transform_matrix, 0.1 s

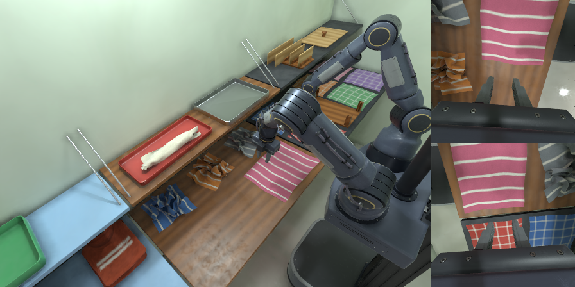R 463 -152 214, 9 0 -100, 100 1 9, 33. L 462 158 215, 9 0 -100, -100 -1 -9, 35. Base. Camera 45 778 1013, 56 -47 -69, -71 -70 -10
right matrix: -0.012 0.996 0.090 0.463 1.000 0.012 -0.001 -0.152 -0.002 0.090 -0.996 0.214; gripper: 0.033
left matrix: 0.010 -0.996 0.094 0.462 -1.000 -0.010 0.000 0.158 0.001 -0.094 -0.996 0.215; gripper: 0.035
base: 0.000 0.000 0.000

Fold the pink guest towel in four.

right matrix: -0.012 0.998 0.067 0.457 1.000 0.012 0.005 -0.156 0.004 0.067 -0.998 0.175
left matrix: 0.011 -0.997 0.074 0.455 -1.000 -0.011 0.001 0.156 0.000 -0.074 -0.997 0.176
